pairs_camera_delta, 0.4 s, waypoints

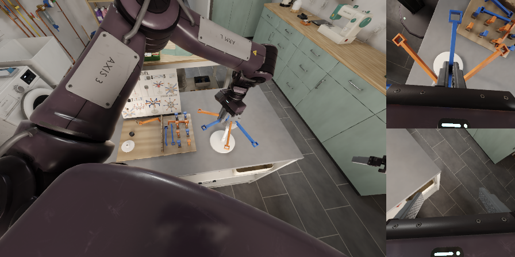R 570 116 382, 40 12 91, 86 29 -42, 110. L 126 -43 573, -21 62 75, -49 -74 47, 7. Base. Head 22 57. Camera 1610, 0 -54 -84

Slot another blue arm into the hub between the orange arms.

R: position x=+0 y=+0 z=+0 rotation rx=+0.0 ry=+0.1 rz=+0.0 | L: position x=+0 y=+13 z=+19 grip=-7 | base forward=+0 left=+0 turn_left=+0.0 | head pan=+0.2 tilt=+0.0
